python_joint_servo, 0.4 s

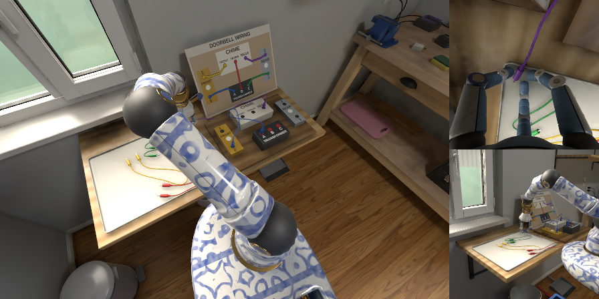R joints -40 54 -47 89 47 50 166, 608 80 863, 13 -1 -99, -98 14 -13, 21, tips 0 -28 147, 12 7 147, -12 7 147. Torso joints 527. Base. Camera 6 126 1539, 51 -19 -84, -35 -94 0
arm.servo_j([-0.690, 0.941, -0.820, 1.557, 0.828, 0.867, 2.891])
arm.gripper.move(0.021)
arm.move_thumb(0.000, -0.028, 0.147)
arm.move_index(0.012, 0.007, 0.147)
arm.move_middle(-0.012, 0.007, 0.147)
torso.move(0.527)
base.move(0.000, 0.000, 0.000)

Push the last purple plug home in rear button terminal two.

arm.servo_j([-0.689, 0.944, -0.819, 1.551, 0.828, 0.868, 2.894])
arm.move_index(0.012, 0.006, 0.146)
arm.move_middle(-0.012, 0.006, 0.147)
